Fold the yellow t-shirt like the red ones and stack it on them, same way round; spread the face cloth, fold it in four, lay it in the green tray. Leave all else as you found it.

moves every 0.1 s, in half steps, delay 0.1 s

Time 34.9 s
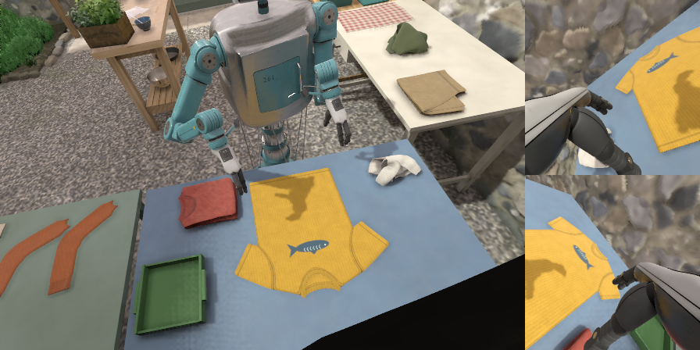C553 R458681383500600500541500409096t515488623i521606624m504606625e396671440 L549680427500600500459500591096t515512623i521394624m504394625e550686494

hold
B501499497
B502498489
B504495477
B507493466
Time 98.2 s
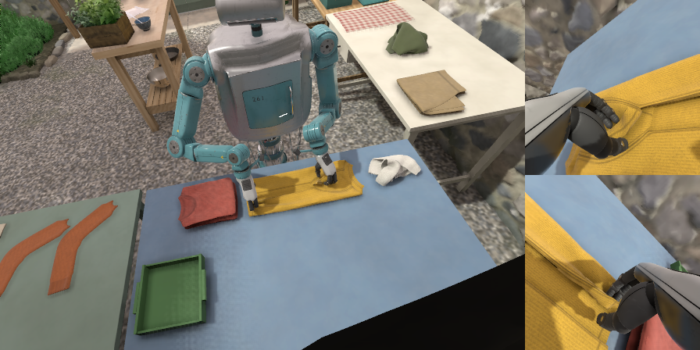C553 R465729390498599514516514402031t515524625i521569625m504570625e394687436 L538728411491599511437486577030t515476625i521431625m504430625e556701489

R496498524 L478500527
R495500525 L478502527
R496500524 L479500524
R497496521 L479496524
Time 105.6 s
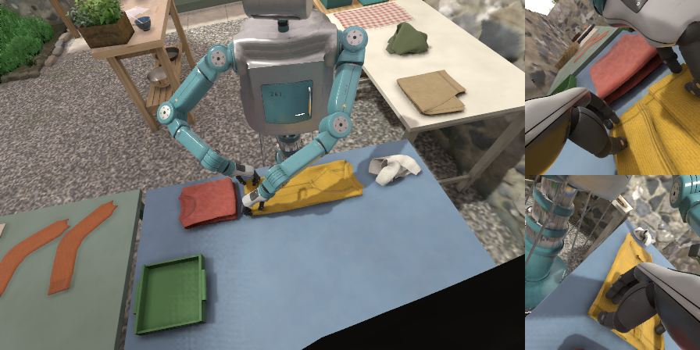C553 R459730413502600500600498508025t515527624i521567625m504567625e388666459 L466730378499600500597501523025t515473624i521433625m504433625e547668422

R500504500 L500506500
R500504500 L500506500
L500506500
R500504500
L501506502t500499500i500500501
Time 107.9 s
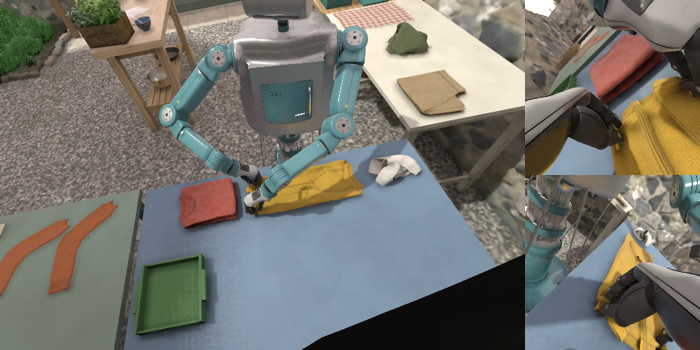C553 R463731413502600500600498508000t517543621i522558624m504556623e390668458 L468731379498600500597502523003t514463625i522445627m504446626e550669423

Rm500492497 L504508500m500506499
Rt502524488 Lt501496499i499503499m500505499
Ri497481492 L504508500t502482493i499512496m501507496
Lt504470487i498520492m501511494
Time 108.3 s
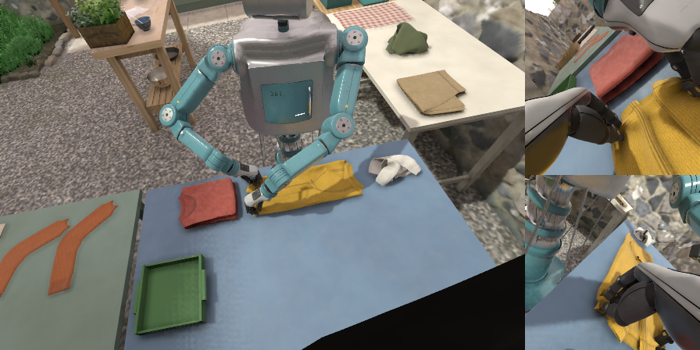C553 R463731413502600500600498508000t518543622i523557624m504555623e390668458 L468731379499600500597501523000t514462626i521446626m504448627e550669422

Lt505462480i498524488m501513492
Rt502525488m501492497 Lt505463481
hold
Ri496481491 L504508498500500500500
Rt501526487i496480491m500491496
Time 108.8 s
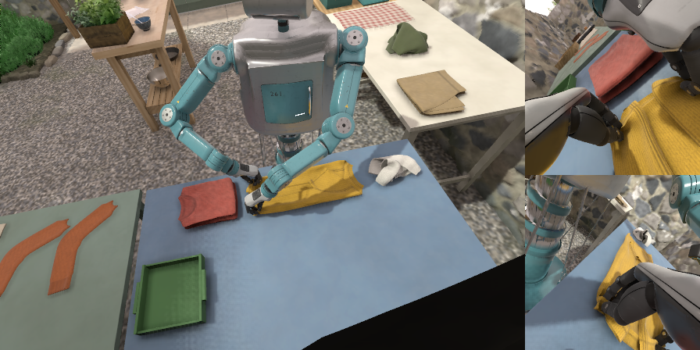C553 R463731413502600500600498508000t518543622i524557625m505554624e390668458 L468731379499600500597501523000t514461625i521447625m503448626e550669422

R501504502 L506504499
R508492503 L513492500500500500500e522496491
R518476504501498502500i500479490 L521476501499502503500e541488484
R524464504500498504500 L526464503e547488483
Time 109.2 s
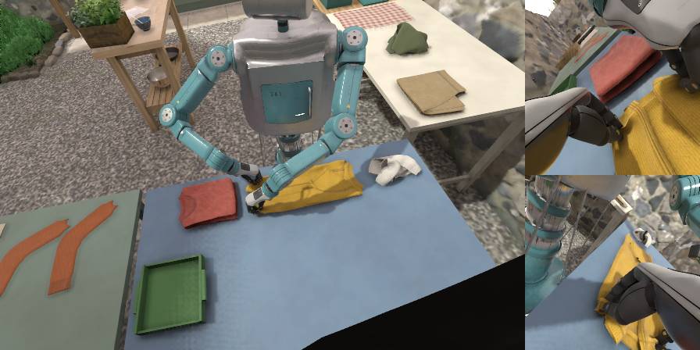C553 R464729414502600500600498508000t516543622i519557625m504553624e390668457 L470729379498600500597502523000t514461625i521447626m503449626e552669422

R527458504i500478490 L527460504
R528458506 L527458504501500502500
R530458505501502502500 L529456504
R531458504 L531458504499498503500
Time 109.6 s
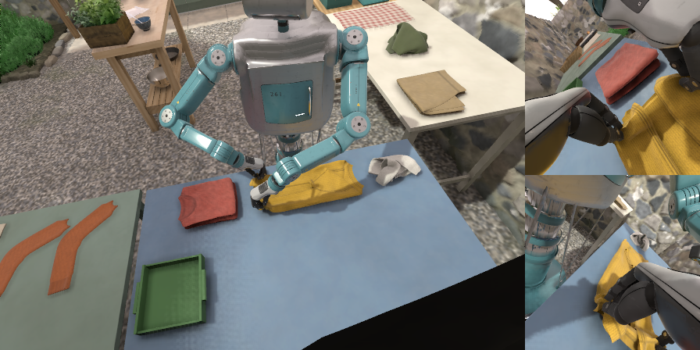C553 R470720415500600500600500509000t516543622i520557625m504552623e391667454 L476720380497600499597503522000t514460625i521447626m503449626e562667419

R533458504499500503500 L534458505
R534458505499500503500 L534458505501500502500
R537458506501500502500 L536458504501500502500
R537460506500500504500 L537460506501500502500
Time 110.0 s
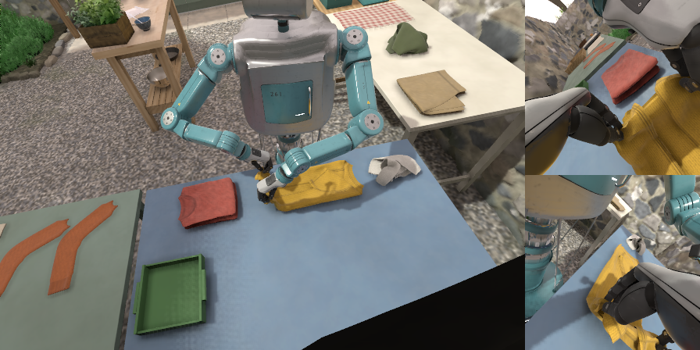C553 R477711416498600500600502508000t516543622i520557625m504552623e394667449 L483711381495600499597505523000t514460625i521447626m503449626e572665417

R537462506 L538462505499500503500
R539464507 L538464505499500503500
R541466506499500503500 L541466506501500502500
R544466507500500504500 L541468506501500502500
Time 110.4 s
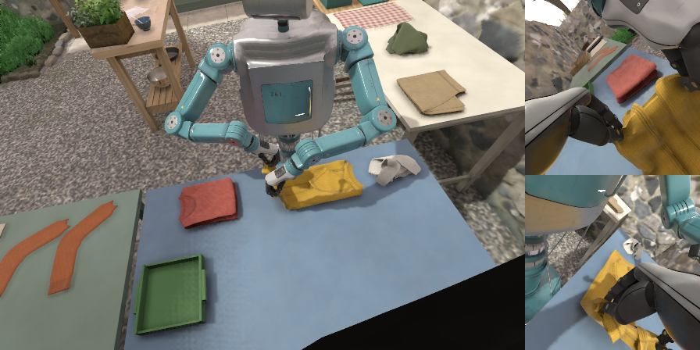C553 R487702417495600500600505508000t516543622i520557625m504552623e402667441 L492702383493600498597507523000t514460625i521447626m503449626e584662418

R544468507 L543470505500500504500
R544472507499502503500 L543472505
R544476507500502504500 L544476507499500503500
R545478509 L544478507499500503500
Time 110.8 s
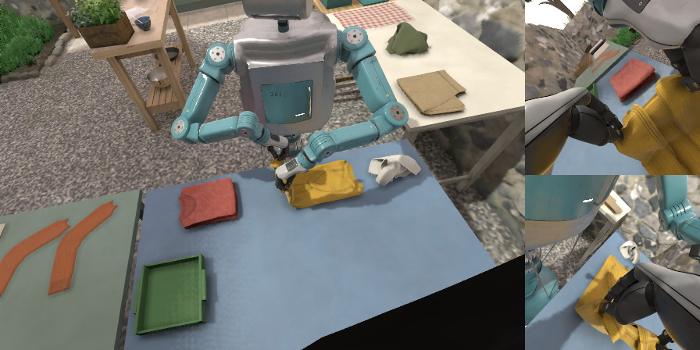C553 R495696419493600500599507508000t516543622i520557625m504552623e408667435 L500696384491600498597510523000t514460625i521447625m503449626e591661419

R542482508499500503500 L541482506
R524490504 L524490504501500502500
R507496501
R500500500 L500500500
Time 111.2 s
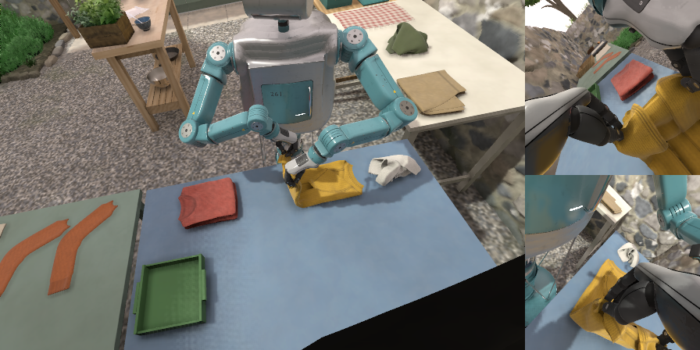C553 R502693420491600499599509508000t516543622i520557625m504552623e417667429 L507693385489599498597512524000t514460625i521447625m503449626e599660422

hold
L502500499
hold
hold
R519492502501500502500 L519492502
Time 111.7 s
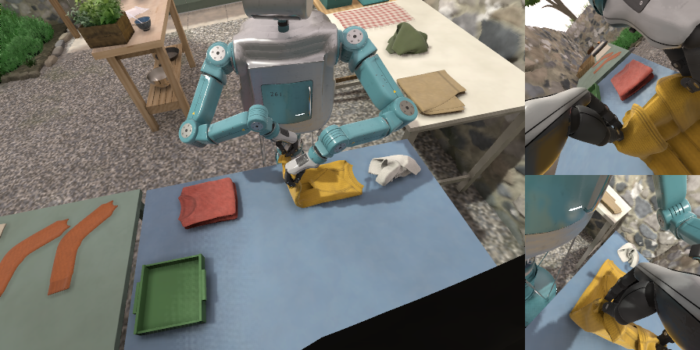C553 R502693420491600499599509508000t516543622i520557625m504552623e417667429 L507693385489599498597511524000t514460625i521447625m503449626e599660422

R540484504500500504500 L537484506499498503500
R551484508 L547484510497498504500
R549490509499500503500 L549492509499500503500
R547496508500500504500 L547496508499500503500
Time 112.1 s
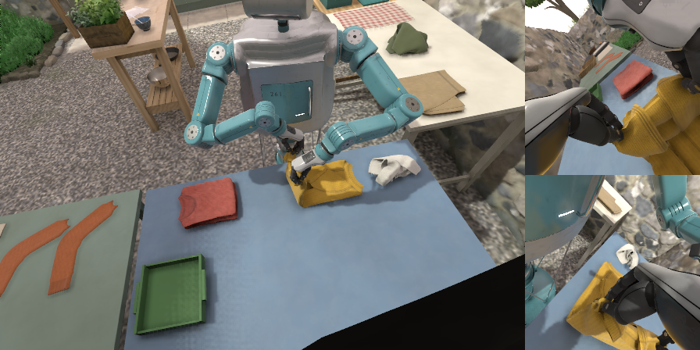C553 R509691420489599499599511508000t516543622i520557625m504552623e424666425 L514691386487599496596513524000t514460625i521447625m503449626e605659425

R547500508500502504500 L547500508499500503500
R549504509 L548504507500500504500
R547506508499500503500 L548508507
R547510508499500503500 L546510506499500503500
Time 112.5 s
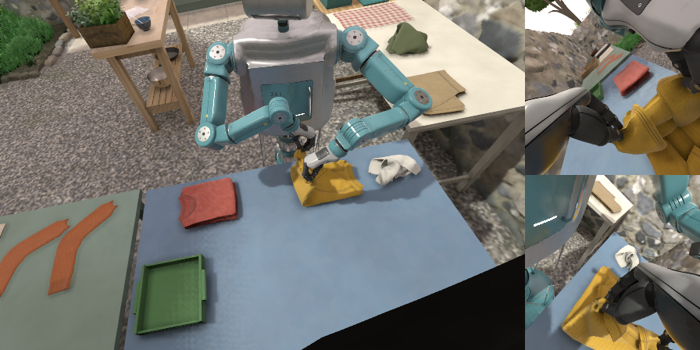C553 R520691422486599500599514507000t516543622i520557625m504552623e438666421 L525691387484599496596516524000t514460625i521447625m503449626e616658433

R547514508499500503500 L546512506499500503500
R545516509499500503500t503526486 L547516508499498503500
R544518507499500503500 L547520508499498503500
R544522507500500504500 L544524507499500503500
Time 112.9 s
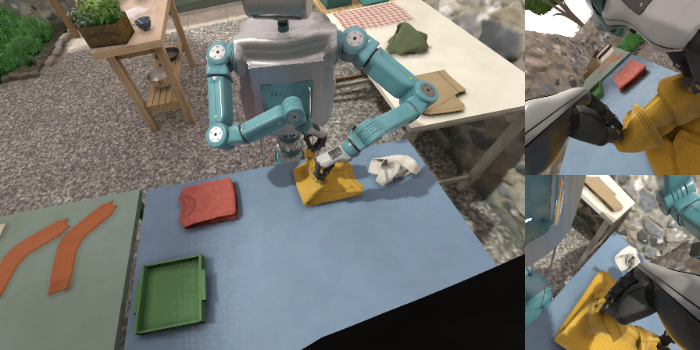C553 R529694424483599499598517507000t516543622i520557625m504552623e446666420 L534693389483598495595518525000t514460625i521447625m503449626e621657439

R544526507 L543526505499500503500
R542528508499502503500e536492500 L543528505
R540530509499502503500e532482493 L541530506501500502500
R539532507499500503500e532480493 L538532505499500503500
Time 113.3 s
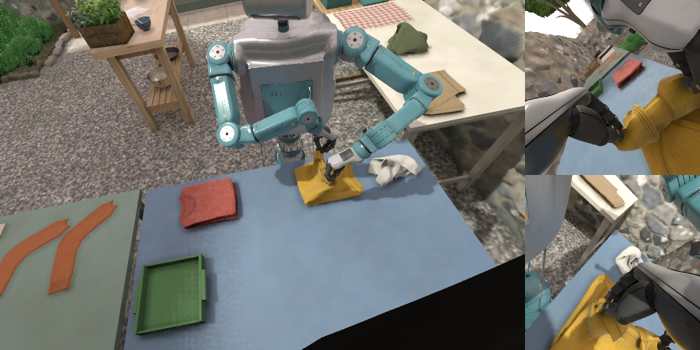C553 R538699425480598499598520506000t516543622i520557625m504552623e455666421 L543699390481598494595520525000t514460625i521447625m503449626e627657446

R538532505499500503500e534492501 L538534505499500503500
R537534506e534504510 L538536505499500503500
R535536507 L537538506499500503500
R534538505499500503500 L534538505
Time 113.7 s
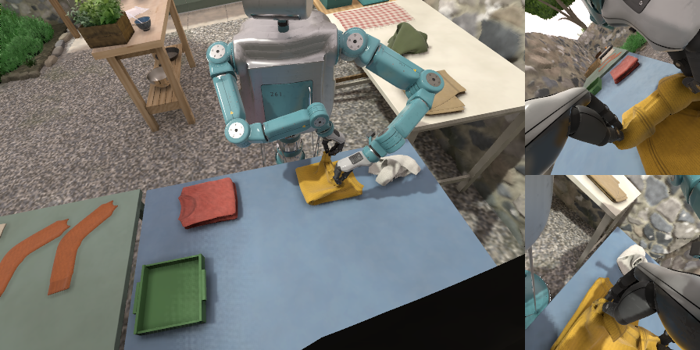C553 R546706427478597499597522506000t516543622i520557625m504552623e463663421 L552706391479598494594522525000t514460625i521447625m503449626e630657452

R532540506 L532540506499498503500
R532540506 L531540504
R530538505501500502500 L531540504
R527538504 L529538504
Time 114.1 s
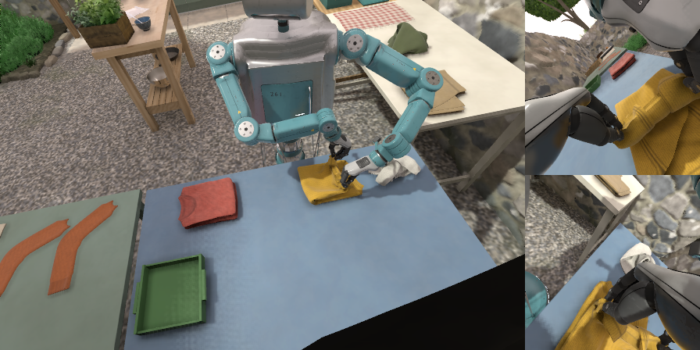C553 R553715428476597499597524506000t516543622i520557625m504552623e470666424 L559714392477597493594524525000t514460625i521447625m503449626e632658456

R527538504498502501500 L527538504499500503500
R525536505498502501500 L524536504
R522530504 L521532503
R513518503500500500500 L513518503
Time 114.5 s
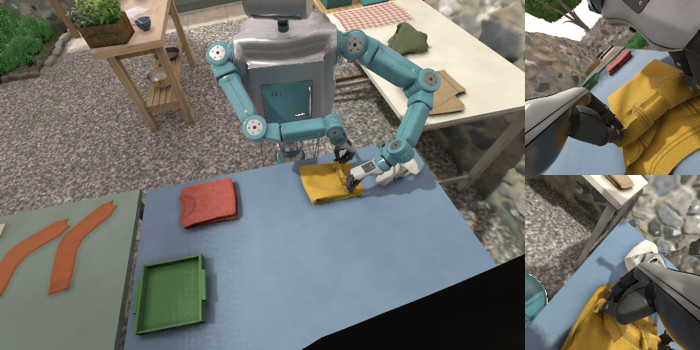C553 R559723429474597499597526505000t516543622i520557625m504552623e477668428 L564723393476597493593525525000t514460625i521447626m503449626e631660459

hold
R500500500 L500502500
hold
hold
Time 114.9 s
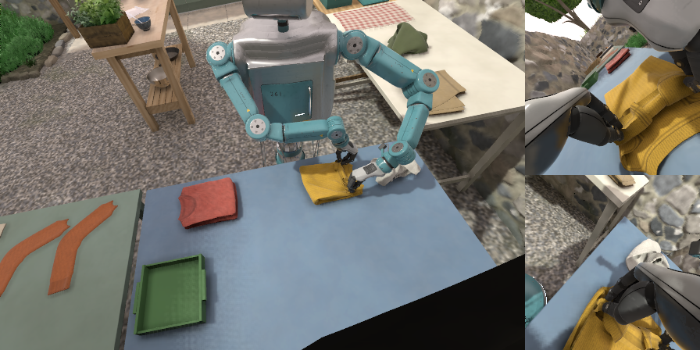C553 R561725429474597499596526505000t516543622i520557625m504552623e479668430 L566725394476597493593525525000t514460625i521447626m503449626e631661460

Re502486490
Re503474483
Rt503526487e503474483 Li498522489m502511494
Rt501514493i500489495m500502499 Lt503478490i499511495m501502497
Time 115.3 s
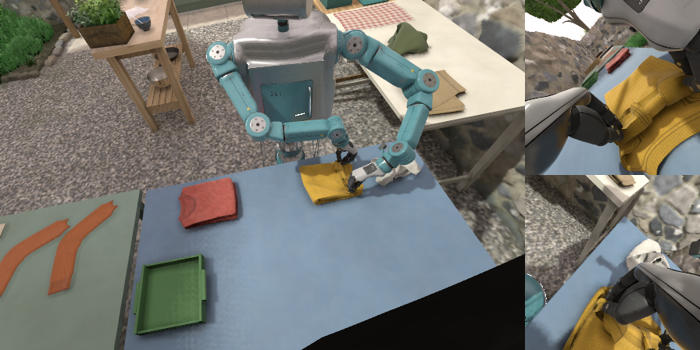C553 R561725429474597499596526505000t516543622i520557625m504552623e479665428 L566725394476597493593525525000t514460625i521447626m503449626e631661460

R500500500500500496500t499488501i501509500m500518502e494508501 L500500500502500499500t501506498i500488500m500488499
Rt499470502i501521500m500524502e489516505 L500498500503500496500t500524500i500474501m499476500
R498500501500500496500t499466502i501525500m500527501 L499498498502500495500t500531500i500476500m500472500
R499498498500500496500t500476501m500516500 Lt500525500i500480499
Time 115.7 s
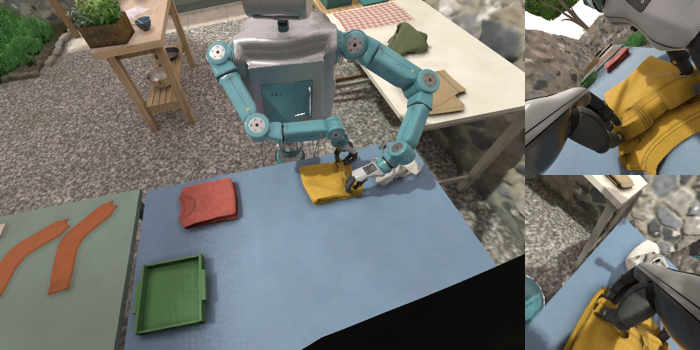C553 R561725429476597499597524505030t515526624i521570625m504571625e478665427 L566725394477597494594523526026t515472625i521431626m504432625e631661459

R499498498499500494500t500491500i500507500 L500498500502500495500t500511499i500491499
R499494498500500491500t500499500 L499494503503500492500
R500492496501500488500 L498490505504500489500
R499488494501500484500 L499488507504500485500
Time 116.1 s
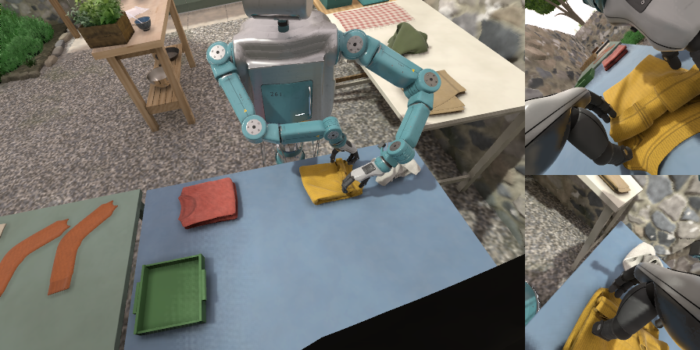C553 R561724429482598499598518505057t515511624i521582625m504583625e475667427 L566724394482598495595518526057t515489624i521418625m504417625e631660458

R498488492502500481500 L497488508504500482500t500499500
R497488490502500481500 L493488508506500481500
R496490488502500481500 L491490509507500483500
R495494489502500481500 L491494509505502484500
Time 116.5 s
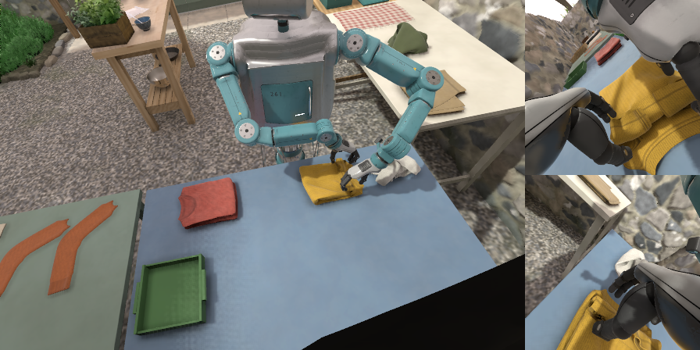C553 R561721427497600500600503505057t515511624i521582625m504583625e467670426 L566721396497600500596503526056t515489624i521418625m504417625e632657455

R495500489500500482500 L490498507504502482500e495494480
R496502491501500484500 L492502506504500485500
R495504489502500486500 L494504505504500487500
R494508487501500488500 L490508512503500487500
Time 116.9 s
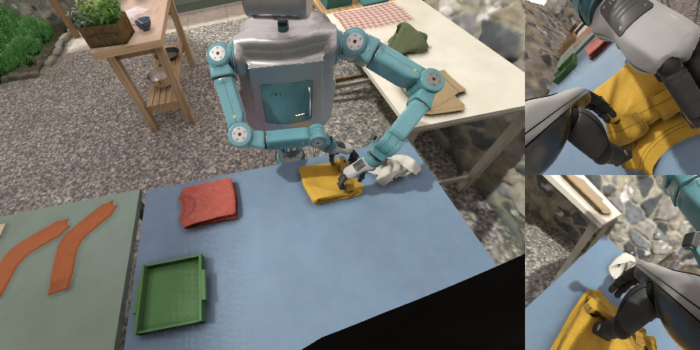C553 R560722424509600500599491505057t515511624i521582625m504583625e460673426 L564722398508600503596491526056t515489624i521418625m504417625e630656452

R494512487500500491500 L488510515502500490500
R496518491 L493516513502500495500
R503520496501500497500 L500520504
R513516503 L510516502
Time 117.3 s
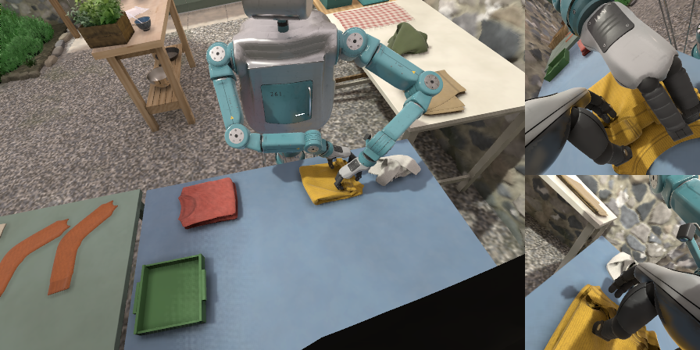C553 R560724423513599500599487505057t515511624i521582625m504583625e458674427 L563724400513599504596486526056t515489624i521418625m504417625e629658451

R520510504 L520510504
R528506506 L530504505
R534502505 L534500505
R537500506 L537500506
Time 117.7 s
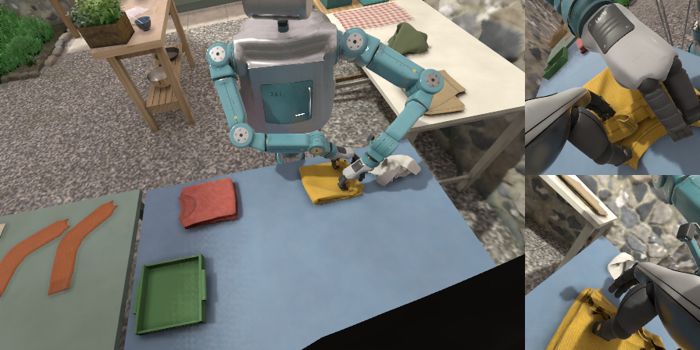C553 R564727424514599501599486505057t515511624i521582625m504583625e462675429 L568726401513599504596486526056t515489624i521417625m504417625e631657453

R537498506 L538502505
R537500506 L537502506
R537502506 L537502506
R537502506 L537502506
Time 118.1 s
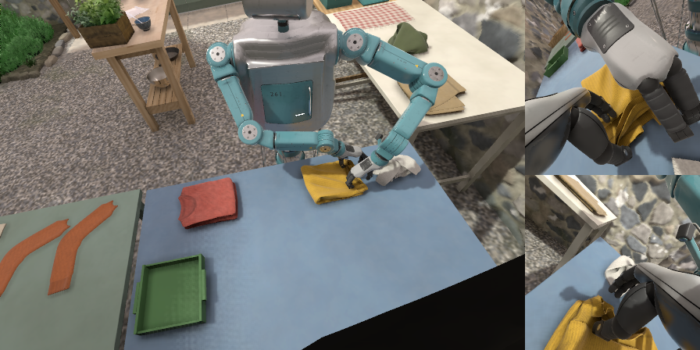C553 R572727425514599501599486505057t515511624i521582625m504583625e470674430 L576726402513599504596486526056t515489624i521417625m504417625e634654457

R535502507 L534502505
R532498506 L531498504
R527492504 L529492504
R521478503 L522478504
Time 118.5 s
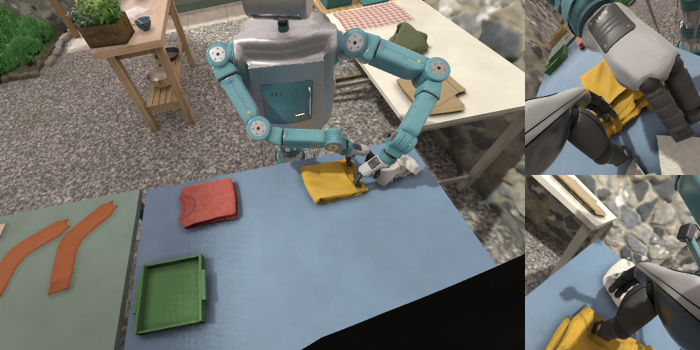C553 R580727426514599501599486505057t515511624i521582625m504583625e478672433 L583726403513599504596487526056t515489624i521417625m504417625e636651460

R517462503 L515462504
R509446500 L509446500
R503440501 L503440501
R498460501 L500462500
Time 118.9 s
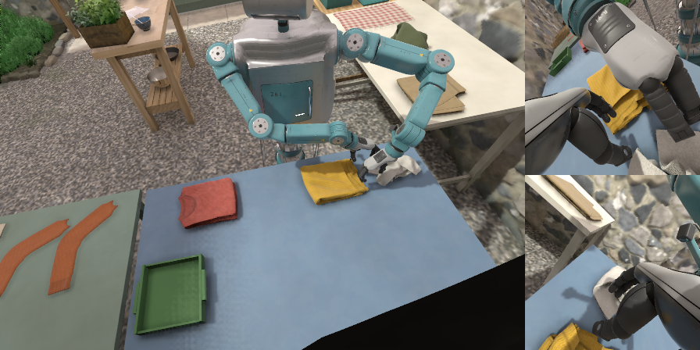C553 R583717426514599501599486505057t515511624i521582625m504583625e481669432 L586717403513599504596487526056t515489624i521417625m504417625e638646463

L500486500
hold
hold
R470498497500498500500t500503500i500497500m500498500 L470498490t500497500i500503500m500502500
R440496497t500506500i500495500m500492500 L441496480500502500500t500495500i500505500m500508500
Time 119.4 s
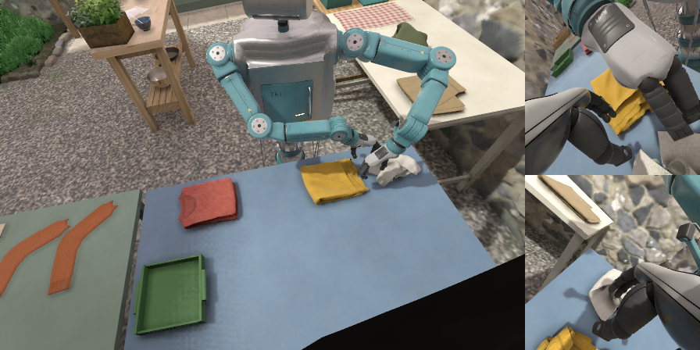C553 R582714427514599501599486506056t515511624i521582625m504583625e478668430 L586714403513599504596486526056t515488624i521418625m504417625e638645462

R425494493501498502500i500495500m500490500 L427496476t500495500i500505500m500510500
R428494494501498502500t500505500i500495500m500495500 L430496477498502501500t500495500i500505500m500505500
R430494495499496503500t500504500i500495500m500497500 L434494480499502503500t500496500i500505500m500503500e473524455
R428494496t500504500e432498480 L431494479t500496500i500504500
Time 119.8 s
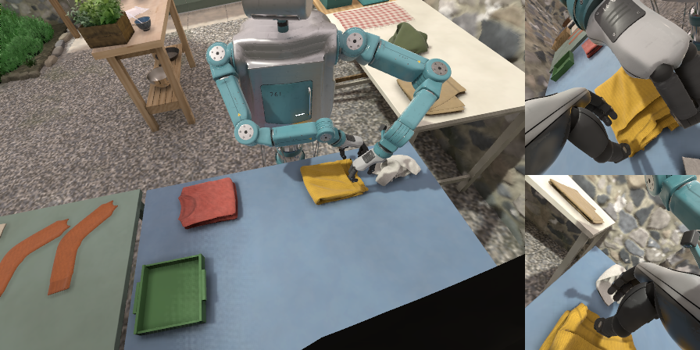C553 R566713425513599500599487507043t515517624i521576625m504574625e463671425 L570713399513599503596487524043t515483624i521424625m504426625e633652453

R426496495501498502500t500502500i500499500 L430496477500502500500t500501500i500501500m500500501
R428496494501498502500t500509498i500494499m500496499 L431496479t500494500i500504500m500502500
R429500493501496502500t500501500i500499500m500500501 L433500482498502501500t500499500i500501500m500501500
R429504493t500507499i500495499m500498500 L436504483498504501500t500496500i500503500m500502500
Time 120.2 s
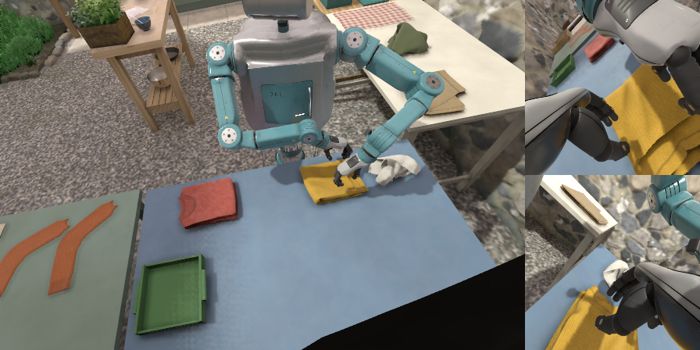C553 R553712424513599500599487509036t515521624i521573625m504572625e451671423 L557712395512599504596487523039t515481624i521427625m504426625e627656445

R428508491501498502500t500497501i500502501m500501501 L436506485t500501500i500499500m500500501
R428508491m500501500 L436506485500502500500m500499500
R430508490501498502500 L436508485
R431506492502496499500 L436506485498502501500m500500499
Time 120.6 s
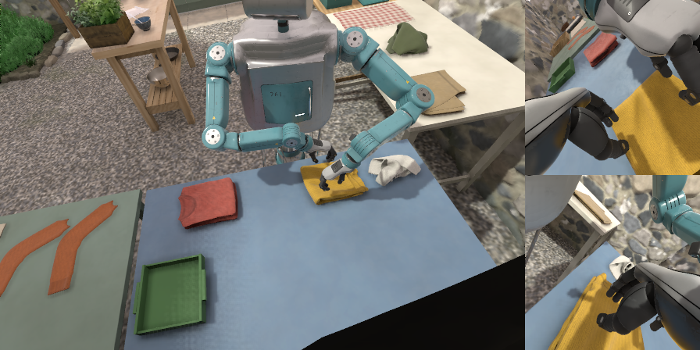C553 R535713423512599501599488510035t515522624i521572626m504572625e433670425 L542713391512599503597487521037t515479624i521428625m504427626e614662435

R428506491 L435506486
R434508493501498502500 L439506486500502500500
R460506496 L462504492500502500500
R486502498 L489502496
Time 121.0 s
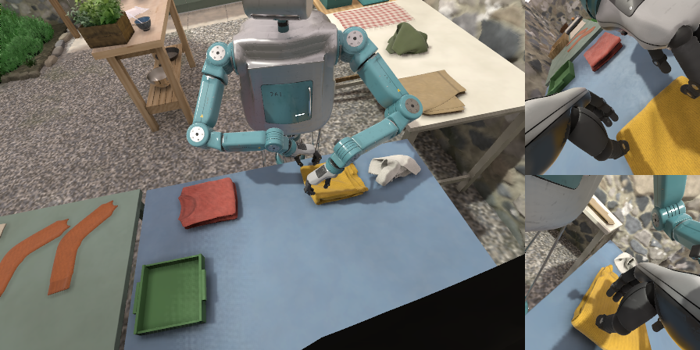C553 R522714421512599501598488512036t515521624i521572626m504573625e422669427 L530714388512599503597487520037t515479624i521427625m504427625e606665429

hold
hold
R502516499501498497500 L500514500
R502532499500496496500 L500530500501498497500
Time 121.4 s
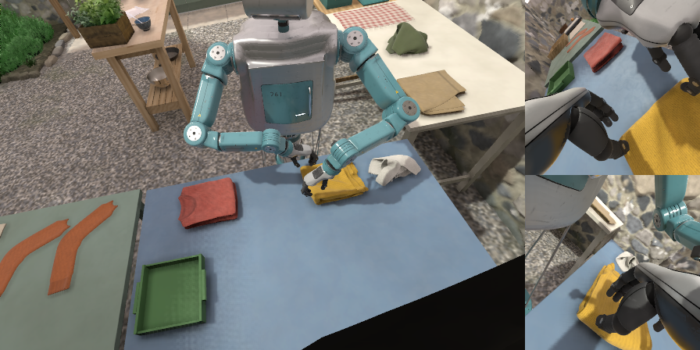C553 R520715421512599501599488512037t515521624i521572626m504573625e421668428 L528715388512599502597488519037t515479624i521427625m504427625e605665429

R501538502500496496500 L500538500502498495500
R501536502502496495500 L500536500
R500534500 L500532500
R500530500 L500530500499498498500
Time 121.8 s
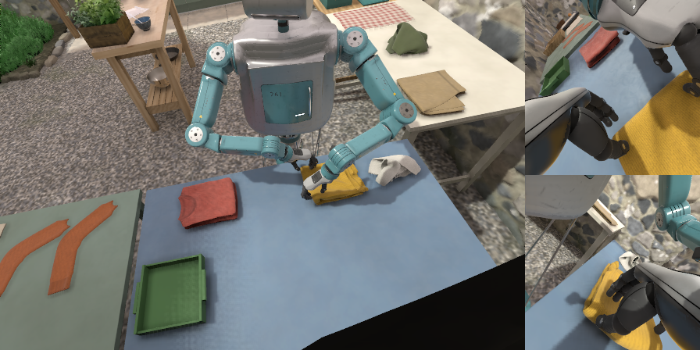C553 R521723421515599503598484515037t515521624i521572626m504573625e421672430 L528723388515599504597485520037t515479624i521427625m504427625e603668430

R501528502 L500528500
R500526500 L500526500500500500500
R500516500 L500516500
hold
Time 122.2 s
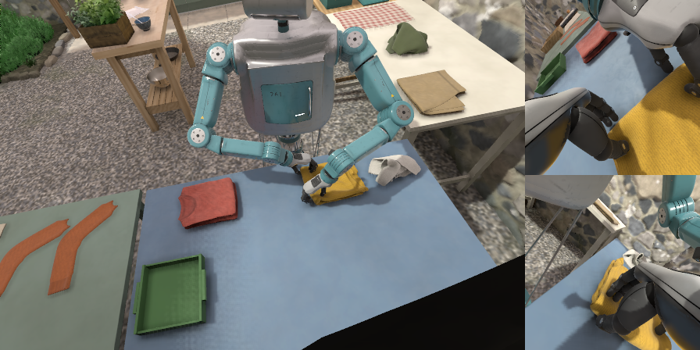C553 R521728421516599503598484515037t515521624i521572626m504573625e422674432 L528728388515599503597484521037t515479624i521427625m504427625e602670430

hold
L500500500
hold
R500502500 L500502500
R500504500 L500504500
R500506500 L501506502
